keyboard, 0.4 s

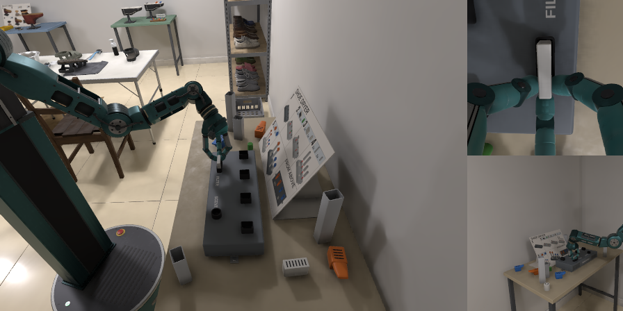R -86 592 744, 5 98 -20, -85 15 50, 9, tips 0 -14 152, 12 7 152, -9 5 152. Base. Camera 689, -3 62 78, 100 6 0

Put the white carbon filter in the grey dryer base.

> a1 f2 x9
